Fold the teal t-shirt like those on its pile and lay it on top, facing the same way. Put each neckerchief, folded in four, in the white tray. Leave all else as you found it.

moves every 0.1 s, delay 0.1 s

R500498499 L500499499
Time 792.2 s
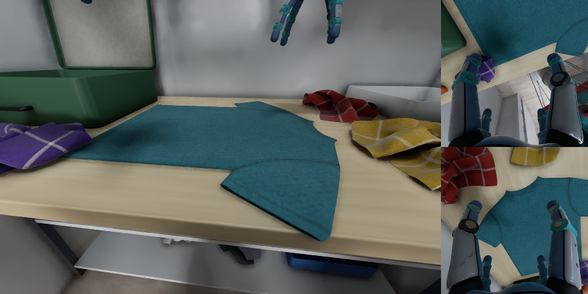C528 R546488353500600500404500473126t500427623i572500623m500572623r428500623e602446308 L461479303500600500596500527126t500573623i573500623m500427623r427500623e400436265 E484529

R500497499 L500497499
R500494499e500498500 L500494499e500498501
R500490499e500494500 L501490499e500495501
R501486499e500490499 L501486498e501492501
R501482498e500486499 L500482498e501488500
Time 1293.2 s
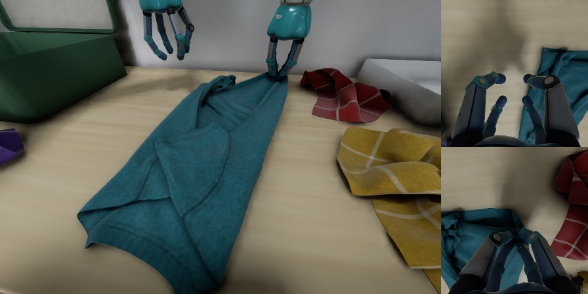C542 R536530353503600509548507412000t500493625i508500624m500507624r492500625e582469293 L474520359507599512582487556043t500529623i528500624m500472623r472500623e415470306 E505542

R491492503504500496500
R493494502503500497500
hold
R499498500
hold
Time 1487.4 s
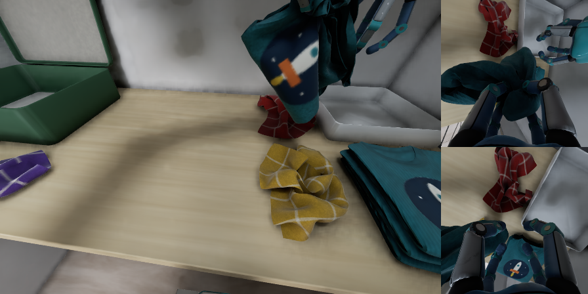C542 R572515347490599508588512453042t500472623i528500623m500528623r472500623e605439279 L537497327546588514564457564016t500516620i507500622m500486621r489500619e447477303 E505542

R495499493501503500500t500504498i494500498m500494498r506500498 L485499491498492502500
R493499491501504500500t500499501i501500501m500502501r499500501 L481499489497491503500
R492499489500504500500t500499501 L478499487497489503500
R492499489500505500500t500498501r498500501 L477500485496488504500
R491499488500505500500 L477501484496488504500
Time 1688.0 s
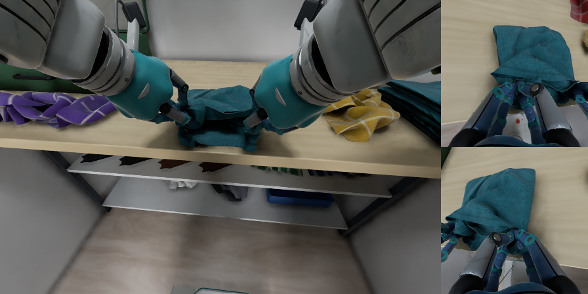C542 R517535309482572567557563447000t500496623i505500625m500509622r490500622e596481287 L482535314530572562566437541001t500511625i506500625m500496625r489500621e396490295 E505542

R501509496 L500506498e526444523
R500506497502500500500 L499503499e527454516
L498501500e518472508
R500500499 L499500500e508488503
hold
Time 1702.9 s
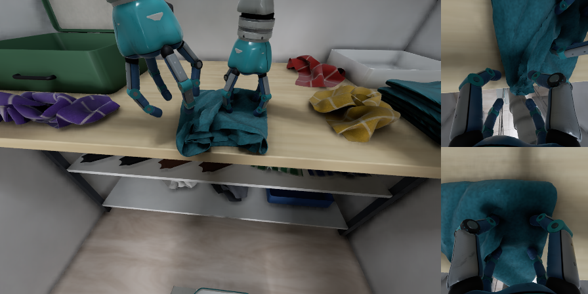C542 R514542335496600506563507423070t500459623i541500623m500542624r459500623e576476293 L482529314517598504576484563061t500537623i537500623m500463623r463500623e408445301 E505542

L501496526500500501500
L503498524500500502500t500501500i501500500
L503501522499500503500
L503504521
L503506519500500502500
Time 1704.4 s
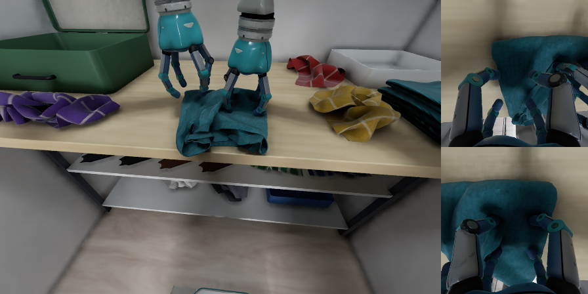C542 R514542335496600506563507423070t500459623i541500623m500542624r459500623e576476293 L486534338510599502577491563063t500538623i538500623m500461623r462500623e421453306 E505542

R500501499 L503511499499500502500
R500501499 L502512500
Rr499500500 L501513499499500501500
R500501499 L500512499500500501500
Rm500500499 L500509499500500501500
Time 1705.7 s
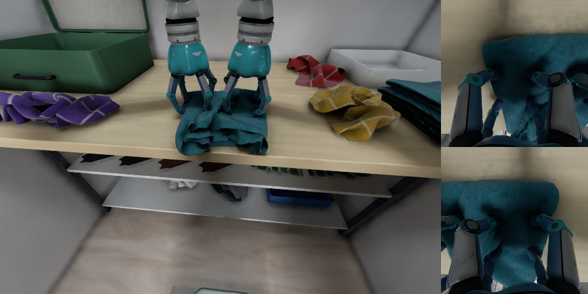C542 R514543335496600506563507423069t500459623i541500623m500541623r459500623e576477293 L487544338506600500577495563063t500538623i539500623m500461623r461500623e425459307 E505542

R500500496 L500500496
R500500493 L500499493
R499499491 L499499490
R499499489r499500501 L499499489
R499499487m500501500 L500499487
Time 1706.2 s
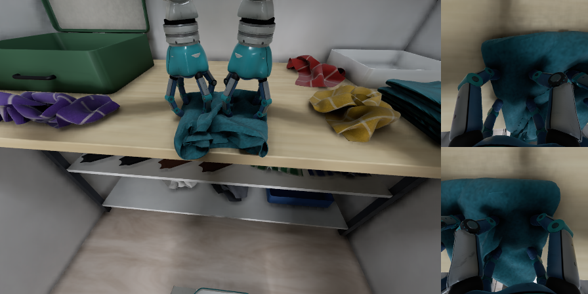C542 R514543332496600506563507423070t500458623i542500623m500542623r459500623e577477292 L486544335506600501577495563064t500539623i539500623m500461623r461500623e424459307 E505542

R500499487 L500499486t500499500
R500499487r499500500 L499499487
R499499487 L499499488
R499499488 L500499489
R500499491 L500499491
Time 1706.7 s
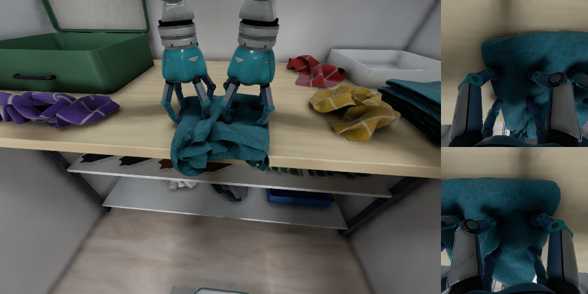C542 R513543326496600506563507423070t500458623i542500623m500542623r458500624e580477292 L486544328506600500577495564064t500539623i539500623m500461623r461500623e423457306 E505542

R500499493 L500499493
L500500495
hold
Ri499500500
L500499499
Rr499500499
Lt500500501
hold
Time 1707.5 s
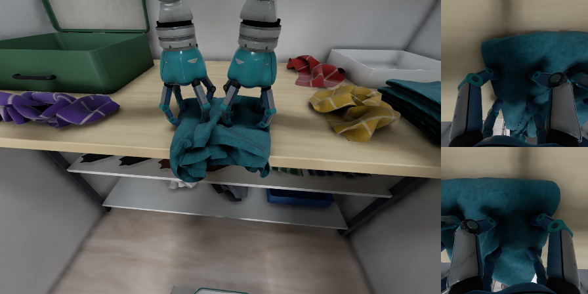C542 R513543323496600506563507423070t500458623i542500623m500542623r458500623e581477292 L486544326506600500577495563064t500539623i539500623m500461623r461500623e422456306 E505542

R500496499e498493501 L500497499
R500490499e498488500 L500490499t500499500e498496499
R500482499r500500501e499484499 L500482499e496493499
R499476499e499480499 L500475500t500500499e494491498
R500474499e499479499 L499474500e494490498
R500475499m500499500r501500500e499479499 L499476499e496487498
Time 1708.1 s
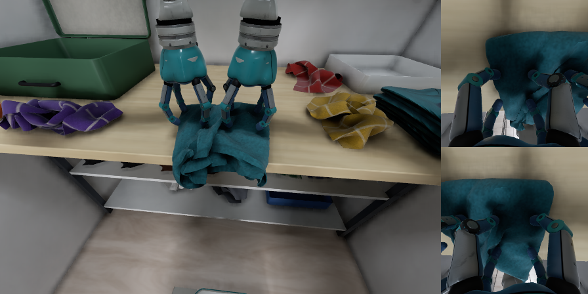C542 R513542323496600506563507423070t500458623i541500623m500542623r457500623e581475292 L486543326506600500577495563063t500538624i539500623m500461623r461500623e420459306 E505542

R500480499e499481499 L500480499e498488499
R500482499e498483499 L500482499e499490499
R500480499e499482499 L500480499e498489499
R500480499e499482499 L500480499e498490499
R500483499e498483499 L500484499e499492499
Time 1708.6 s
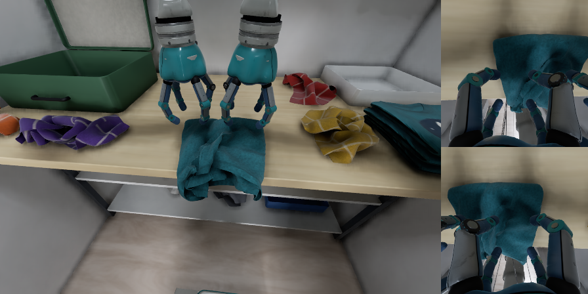C542 R513542324496600506563507423070t500458623i541500623m500542623r458500623e581475291 L486542326506600500577495563064t500539623i539500623m500461623r461500623e419463305 E505542

R500490499e498489499 L500490499e499497499
Le498504499
hold
hold
hold
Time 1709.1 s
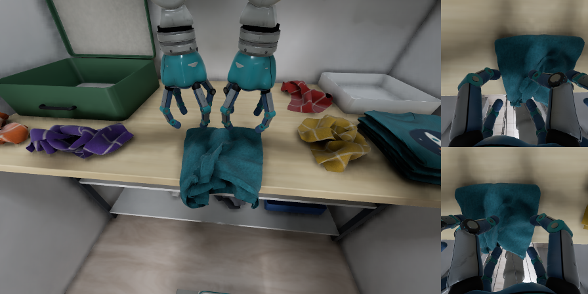C542 R513544323496600506563507423070t500458623i541500623m500541623r458500623e581477291 L486545326506600500577495563064t500539623i539500623m500461623r461500623e418469305 E505542

hold
B495500500
B484500500
B473500500
B470500500
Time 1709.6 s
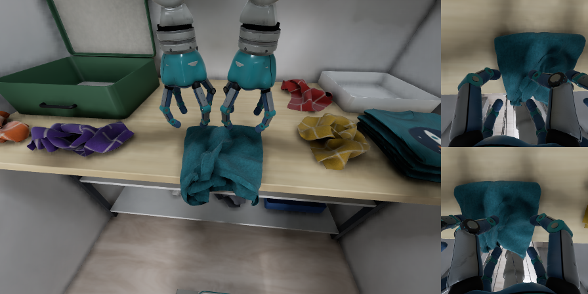C542 R513544323496600505563507423070t500458623i541500623m500541623r458500623e581477289 L486545326506600500577496563064t500539623i539500623m500461623r461500623e417468303 E505542

B478500500
hold
hold
R500500502
hold
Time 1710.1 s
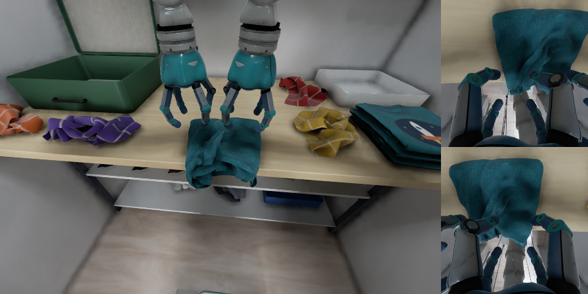C542 R513544323496600506563507423070t500458623i541500623m500541623r458500623e581477290 L486545326506600500577495563064t500539623i539500623m500461623r461500623e417468304 E505542

hold
hold
hold
hold
hold
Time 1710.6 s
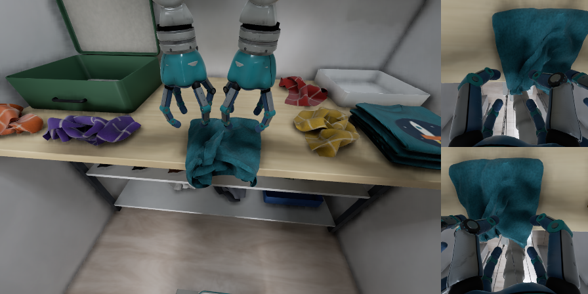C542 R513544324496600506563507423070t500458623i541500623m500541623r458500623e581477290 L486545326506600500577495563064t500539623i539500623m500461623r461500623e417468304 E505542

R501498498503500500500t500495500i505500500m500505500r495500500 L500499498503501500500t500507500i507500500m500493500r493500500
R502499497506500499500 L499499498506501500500t500508500i508500500m500492500r492500500
R504499493509500498500 L499498495509501499500
R505499490511500498500 L498499493512502499500
R505500488513499498500 L498500490514503499500
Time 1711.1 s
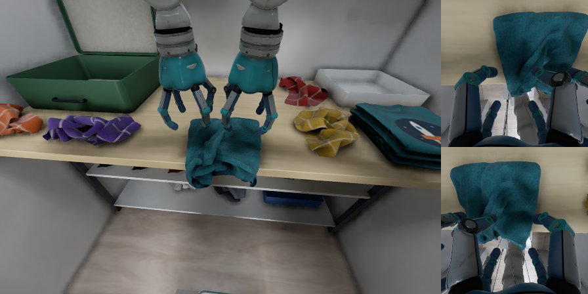C542 R514544322497599514564513424078t500454623i545500623m500545623r454500623e583476290 L486545326506599508578490562077t500546623i545500623m500455623r455500623e416467304 E505542

R505502487515499497500 L499500487516503499500
R504502485516500497500 L498500485516503499500
R503502482516500497500 L498501483516503499500
R502502481515499498500 L498502482516503499500
R502503480515499498500t500496500i504500500m500504500r496500500 L498503481516504500500t500504500i504500500m500496500r496500500
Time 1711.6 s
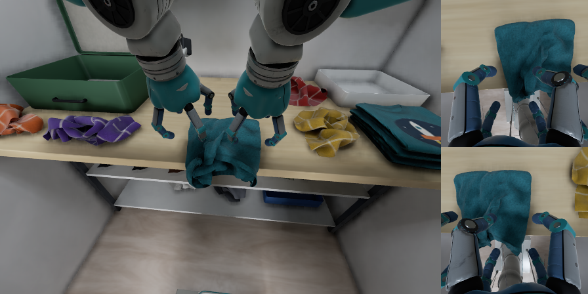C542 R517545316502591541565530430079t500454623i546500623m500546623r453500623e586476290 L485546320510593536581471552079t500547623i546500623m500454623r453500623e413467304 E505542

R501505479515500497500t500494500i507500500m500507500r494500500 L498503480516503499500t500506500i506500500m500494500r494500500
R500506477515500497500i506500500m500506500 L499504479516502498500
R499508472516500498500t500497500e479514501 L498507474516502498500e513524499
R499511469515500499500e470509502 L499510469516501497500e523523500
R498513471513500499500e465507501 L501512468514500497500m500499500e553499506
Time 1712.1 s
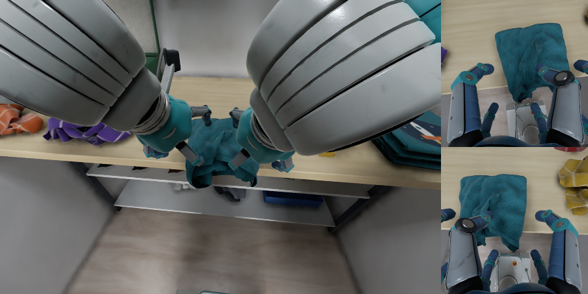C542 R517549304505575565567546442091t500448623i552500623m500552623r448500623e579482290 L484548309515577561582455536090t500552623i552500623m500448623r448500623e416476304 E505542

R498513476512500499500e465508499 L500513473512500497500e579478505
R500514479511500499500e465511496 L499513479512500498500e580487496
R500518482511500499500e465514494 L499518481512499498500e568509487
R498522485510500499500e466517491 L499523484511499497500e552525482
R498524490507500500500e471516490 L500525489508500498500e535527482
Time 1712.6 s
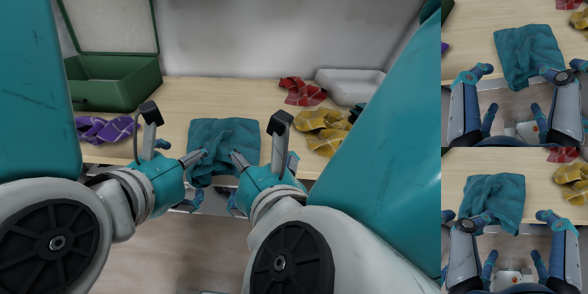C542 R516557292505558581568557455091t500448623i552500623m500552623r448500623e560487289 L483556295519559578579443523091t500552623i552500623m500448623r448500623e451476302 E505542

R499524494505500500500e475513490 L501525493505500499500e522525485
R499520497503500500500e479509491 L501521496504499499500e514521488
R499515498502501500500e483505493 L501516497e509516491
R500508499e490502496 L501508498501500500500
hold
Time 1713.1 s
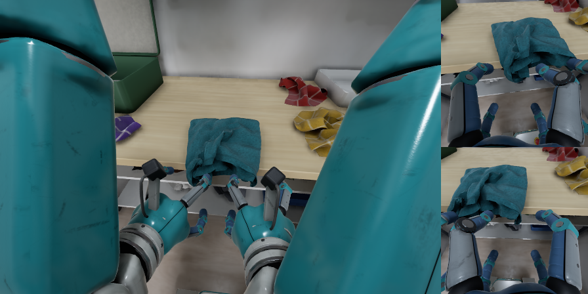C542 R516569289505550586568562460091t500448623i552500623m500552623r448500623e547493284 L484569292520550584577439518091t500552623i552500623m500448623r448500623e464488295 E505542

hold
hold
R500499502t500496500i504500500m500504500r496500500 L500499503t500506500i507500500m500494500r493500500
R501499506 L500499506
R501499510r496500500 L501499510t500505500i505500500m500495500r495500500
R501499513e497491503 L502500513e501492502
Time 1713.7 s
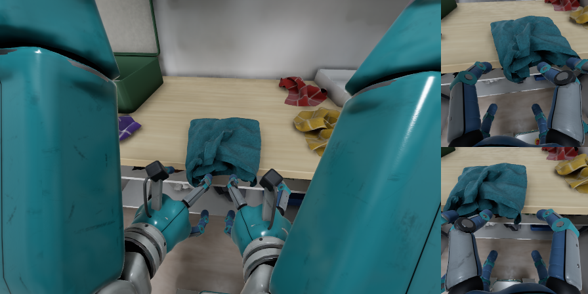C542 R516570290506550586568561460097t500445623i555500623m500555623r445500623e547492284 L484569293520550584577439517099t500557623i557500623m500444623r443500623e464488295 E505542

R501499515t500499500e496489503 L502499515e502490502
R501499516e497489503 L502499516e500490503
R502499517e499490503 L502498517e499490503
R501498517 L502497517e499490503
R501498517 L502496517e499489503
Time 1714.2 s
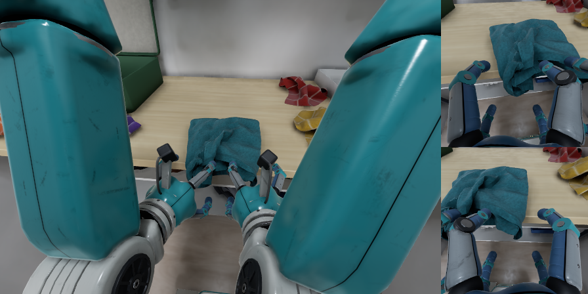C542 R517570299506550586568561460099t500443623i556500623m500556623r443500623e546487286 L485570302521550584577439517103t500559623i558500623m500442623r442500623e464483296 E505542

R501498516 L502496516e500490502
R501497515 L502496515
R501496513 L501496513
R501497510 L501496510
R501498507 L501496507
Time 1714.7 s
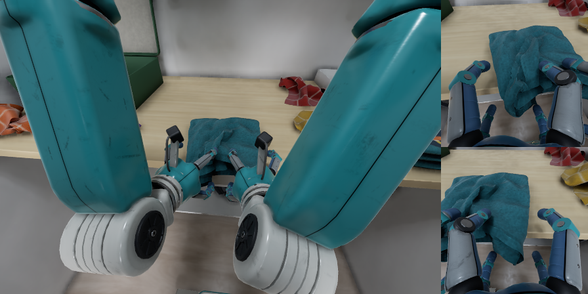C542 R517569308506550586568561460099t500443623i556500623m500556623r443500623e548483288 L486568311520550584577439518103t500559623i558500623m500442623r442500623e463478298 E505542

hold
R500498501 L500499500
L500499500
hold
hold
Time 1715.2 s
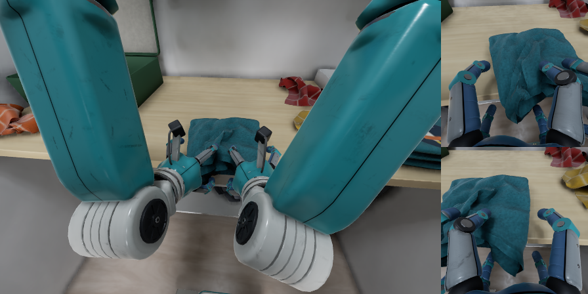C542 R518569310506550586568561460099t500443623i556500623m500556623r443500623e549482288 L487568313520550584577439517103t500559623i558500623m500442623r442500623e462476298 E505542

Rt500508500i493500500m500493500r507500500 Lt500491500i493500500m500507500r508500500
Rt500513500i488500500m500489500r512500500 Lt500486500i488500500m500512500r512500500
Ri488500500m500489500r512500500 Li488500500m500512500r512500500
R500499499i488500500m500489500r512500500 Li488500500m500512500r512500500
Rt500503500i490500500m500489500r510500500 Li488500500m500512500r512500500
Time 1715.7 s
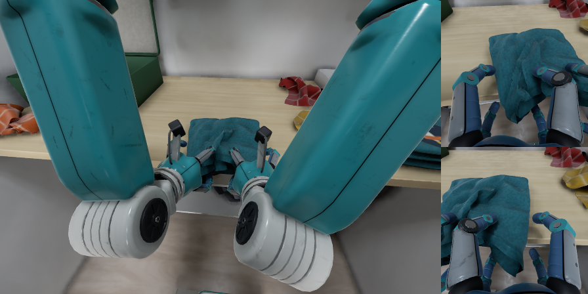C542 R518569310506550586568561460078t500455623i545500623m500546623r454500623e549482288 L487568313521550584577439517079t500546623i547500623m500453623r453500623e462476298 E505542

Rt500503500i495500500m500495500r505500500 Lt500497500i495500500m500505500r505500500
Rt500504500i496500500m500495500r504500500 Lt500495500i495500500m500505500r505500500
Rt500505500 Li497500500m500503500r503500500
Rt500502500i499500500m500499500r501500500 Lt500495500
Rt500510498i485500497m500485497r515500497 Li494500499m500505499r505500499
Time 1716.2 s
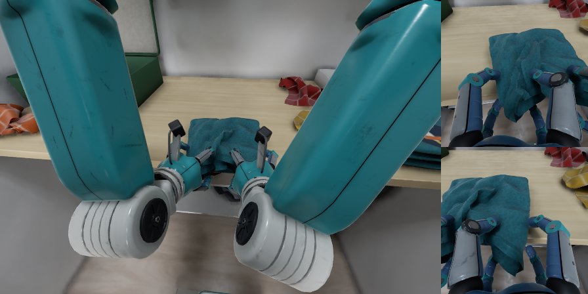C542 R518569310506550586568561460063t500461623i537500623m500537624r462500623e549482288 L487568313521550584577439517065t500540623i538500623m500462623r462500623e462476298 E505542

Rt500518495i473500491m500473491r527500491 Lt500488497i482500495m500517495r518500495
Rt500518495i475500491m500475491r525500491 Lt500481495i473500491m500527491r527500491
Rt500510498i488500497m500488497r512500497 Lt500487497i482500495m500518495r518500495
Rt500502501i499500502m500499502r501500502 L500499499i494500499m500507499r507500499
Rt500499502i503500504m500504504r497500504 Lt500500502i502500503m500499503r499500503
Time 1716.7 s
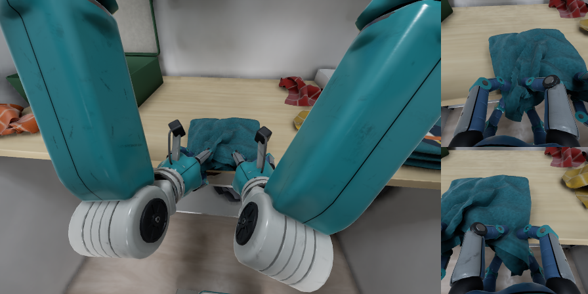C542 R518569310506550586568561460021t500479619i514500617m500513617r485500617e549482288 L487568313521550584577439517025t500523620i515500617m500484617r483500618e462476298 E505542

Rt500498502i504500503m500504503r497500503 L499499499t500501502i504500503m500497503r497500503e503499499
R501499499i503500502m500504502r497500502 Lt500502502i504500503m500497503
Rt500499501i503500502m500503502r498500502 L500499499t500501501r498500502
Rm500503502r498500502
R500499499t500499501i502500501r498500501 Li502500501m500499501r498500501
Lm500499501
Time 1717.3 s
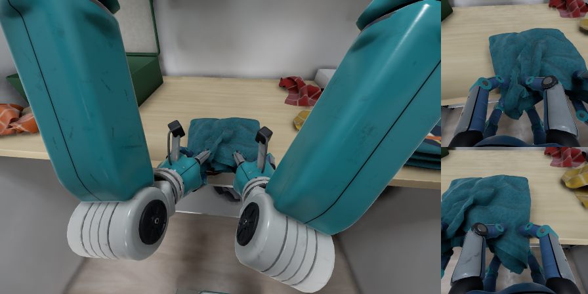C542 R518569310506550586568561460030t500476622i519500622m500520622r480500622e549482288 L487568313521550584577439517032t500525622i520500622m500479622r479500622e463476298 E505542

Ri501500501 Lt500501501
R500499499 L499500499i501500501m500499500r499500501
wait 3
Lt500499500
hold
Ri501500500
Rm500501500
hold
Rt500506498i492500497m500493497r507500497 Lt500494498i492500497m500509497r508500497
Rt500515493i479500489m500480490r520500490 Lt500485493i478500489m500522489r522500489
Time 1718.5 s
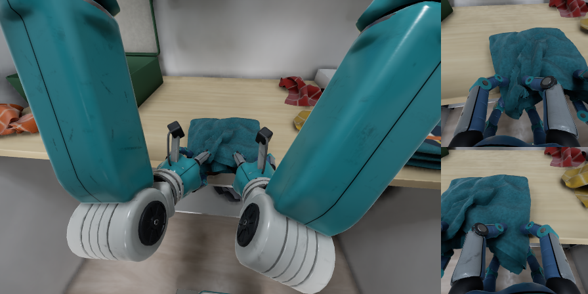C542 R518569309506550586568561460032t500475623i521500623m500520622r479500622e549483288 L486568312521550584577439517033t500525623i522500623m500478622r478500623e463477298 E505542

Rt500523488i468500479m500469480r531500480 Lt500476487i468500479m500532479r532500479
Rt500522486i471500477m500471478r530500478 Lt500477486i470500477m500530478r531500477
R501499499t500518489i474500481m500475482r526500481 Lt500482489i475500481m500527481r527500480
Rm500475482r526500481
Li475500481m500527481
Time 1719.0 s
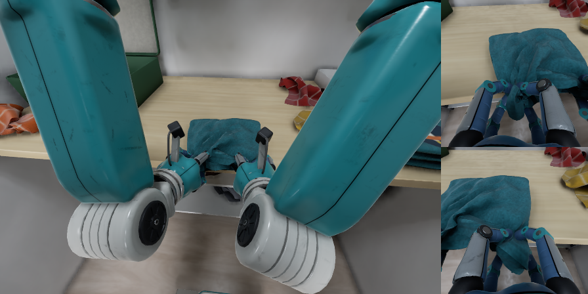C542 R518569309506550586568561460008t500487618i509500618m500509617r490500618e549483288 L486568312521550584577439517010t500512619i509500617m500489618r490500618e463477298 E505542

Rt500517489i474500480m500474480r527500480 Lr527500479
Rt500518489i474500479r527500479 Lt500483489i474500480m500528480
hold
Rt500518488i473500479 Lt500482488m500528479
Rm500473479r528500478 Li473500479r528500478
hold
Rt500519487i473500478 Lm500529479
hold
Lm500529478
Rm500473478 Lt500481487i473500478
Ri472500478
R500496499 L500497500
R500492499499500500500 L500493500499500500500r529500477
R500486500498500500500 L500487500498500500500
R500481501496500500500 L500482501498500500500
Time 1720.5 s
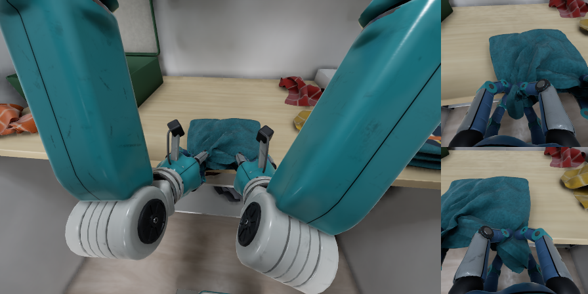C542 R518568309506551586568561460007t500488619i509500619m500509618r490500619e550481288 L486567312521550584577439518009t500512619i509500619m500489619r490500619e463475298 E505542

R500477502495500500500 L500478502497500500500
R501474503494500501500 L500476503496500500500e498470502
R500472505493500501500 L501474505495500500500
R501472507492500501500 L501473506492500501500
R501473508491500501500 L500473508490500501500
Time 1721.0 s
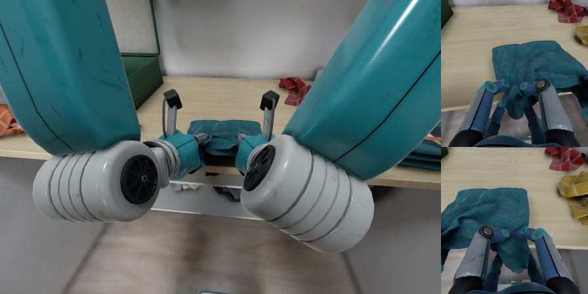C542 R518556311505559580568557454007t500488619i509500619m500509618r490500619e555468291 L487556314521556580577440522009t500512619i509500619m500489619r490500619e460461300 E505542

R501473510490500501500r529500477e516463500 L501473511490500501500m500530477
R501474511490500501500 L501473511490500501500e475464499
R501474511490500501500 L500473511490500501500e469470499
R501474512489500501500i472500477 L500474513490500501500e467472498
R501475513489500501500 L501475514489500501500e470475496
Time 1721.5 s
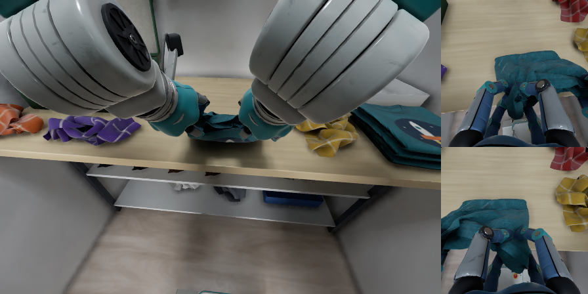C542 R519542317504573568567549444007t500488619i508500619m500509619r490500619e564449291 L487542320519571568579447533009t500512619i509500619m500489619r490500620e448440300 E505542

R502474514489500501500m500472478 L502475514489500501500e474476494
R502474515489500501500 L501475514489500501500r529500476e480477492
R501475514489500501500 L501475514489500501500e485478490
R501475514489500501500m500472477 L501474514489500501500i473500478e491479489
R501475514488500501500 L501475514488500501500e493482490
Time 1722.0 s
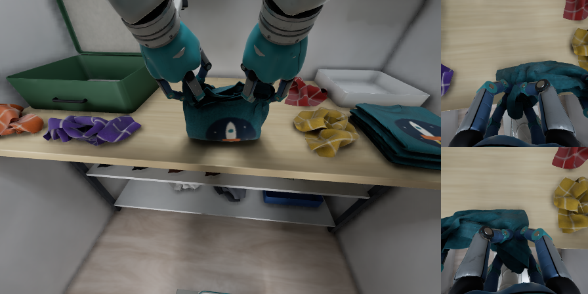C542 R520530324503586551566537435007t500488619i508500619m500509619r490500619e572435287 L488530327517584552580457543009t500512619i509500619m500489620r490500620e435426296 E505542

R502474513488500501500 L501474514488499501500e491487493
R502474513488500501500 L501474513488500501500e485497498
R501474512487500501500 L501474512488500502500e481505502
R501475510487500502500 L500475510487500502500i473500478e483509504
R501474507487500502500 L500474507486500501500e487508504
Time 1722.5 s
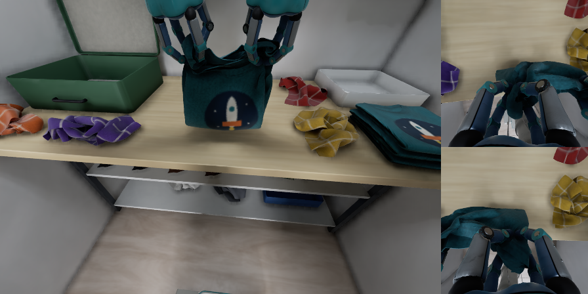C542 R520516332501595530565523427007t500489619i508500619m500509619r490500620e577432285 L489516335515593532580469552009t500512619i508500618m500489620r490500620e428422294 E505542

R501473505487500501500 L500474504487501501500m500531475
R500475503488500501500 L500475502488501501500
R500479502490500501500 L500479501490500501500
R500484501493500501500 L500484501492500501500
R500489499495500500500 L500489500495500501500
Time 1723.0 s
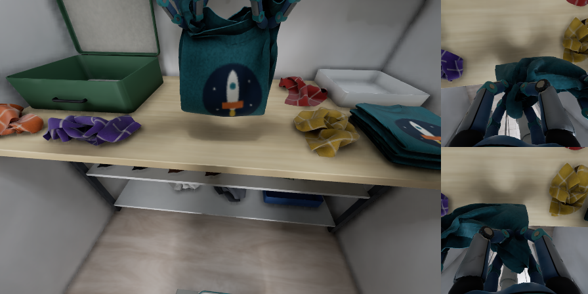C542 R521504334498600508564508424007t500489619i508500619m500509619r490500620e577433286 L489504338513599510581483557009t500511619i508500618m500489620r490500620e424425295 E505542

R500494499 L500494499498500500500
hold
hold
hold
hold
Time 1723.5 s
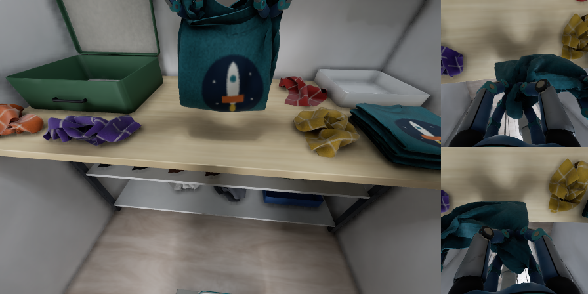C542 R521501335498600504564504424007t500489619i508500619m500509619r490500620e576434286 L489501338513599505581486557009t500511619i508500618m500489620r490500620e425426296 E505542

hold
R500498498 L500499498
hold
hold
hold
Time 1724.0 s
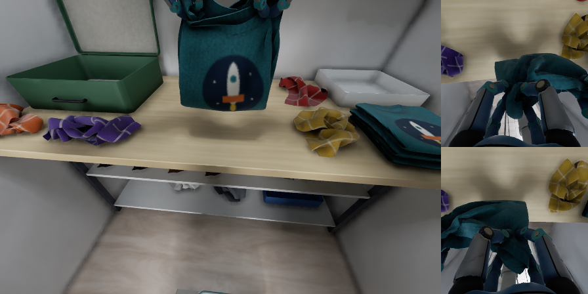C542 R521501334498600504564504424007t500489619i508500619m500509619r490500620e576434286 L489501338513599505581486557009t500511619i508500618m500489620r490500620e425426296 E505542

hold
hold
hold
hold
B500500499
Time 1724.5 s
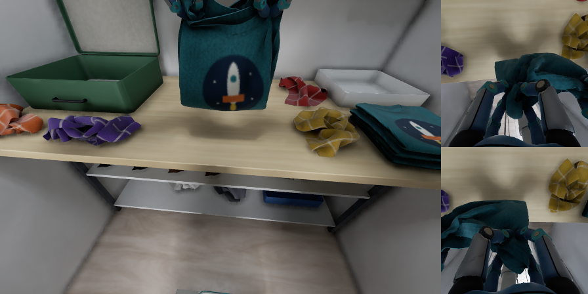C542 R521501334498600504564504424007t500489619i508500619m500509619r490500620e576433286 L489501338513599505581486557009t500511619i508500618m500489620r490500620e425426296 E505542

B500500493
B500500483
B500500472
R501498498 L501498498 B500499462
B500497454
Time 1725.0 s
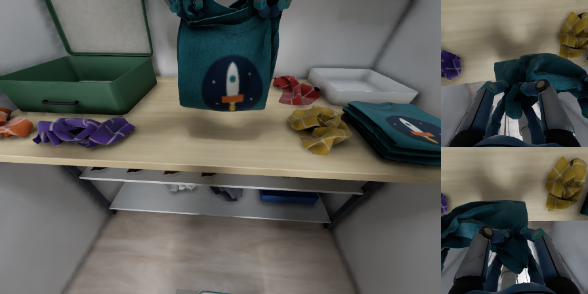C542 R521501334498600504564504424007t500489619i508500619m500509619r490500620e577433286 L489501337513599505581486557009t500511619i508500618m500489620r490500620e425426296 E505542

R501499499 L501499500 B500496446
B500494439
B500492434
B500490430
R500499499 B501487427
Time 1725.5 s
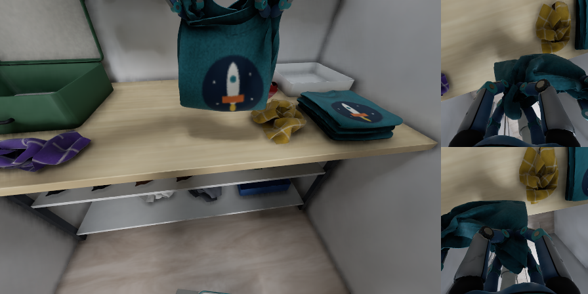C542 R521501334498600504564504424007t500489619i508500619m500509619r490500620e577433286 L489501338513599505581486557009t500511619i508500618m500489620r490500620e425426296 E505542

L501499499 B502484425
R501499500 B502481427
B503478428
R500498499 B504476428
B504473436
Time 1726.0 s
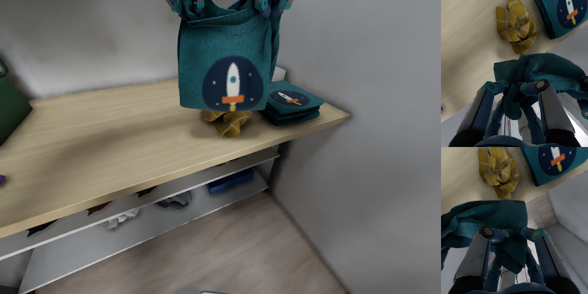C542 R521501334498600504564504424007t500489619i508500619m500509619r490500620e577434286 L489501338513599505581486557009t500511619i508500618m500489620r490500620e425426296 E505542

B504470444
L499498499 B504468450
B503466461
Rr529500476 B502463470
B502462474
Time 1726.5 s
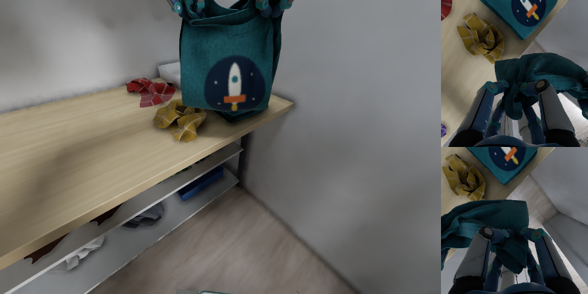C542 R521501334498600504564504424007t500489619i508500619m500509619r490500620e577433286 L490501338513599505581487557009t500511619i508500618m500489620r490500620e425426296 E505542

R499498498 L499498498 B502461481
B501459495
B503459503
L498497497 B510459512
L501498499 B522459538
